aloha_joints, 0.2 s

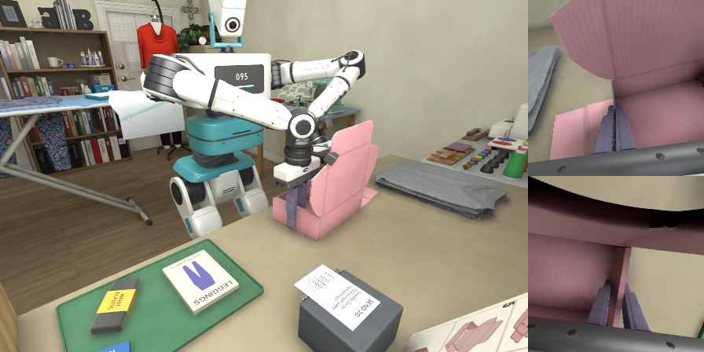R joints 99 21 -115 81 -78 70 -129, 517 -115 806, 0 0 -100, 8 -100 0, 20. L joints 101 27 -129 121 -151 69 -63, 520 113 824, 73 -2 -68, -3 -100 0, 2. Torso joints 301. Base. Camera 944 -595 1213, -69 60 -40, 66 75 0
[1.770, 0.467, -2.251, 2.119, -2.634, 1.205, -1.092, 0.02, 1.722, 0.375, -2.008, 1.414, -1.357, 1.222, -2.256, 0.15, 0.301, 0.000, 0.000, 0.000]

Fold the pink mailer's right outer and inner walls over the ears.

[1.751, 0.460, -2.259, 2.092, -2.625, 1.183, -1.094, 0.00, 1.725, 0.369, -2.012, 1.405, -1.357, 1.235, -2.260, 0.00, 0.300, 0.000, 0.000, 0.000]
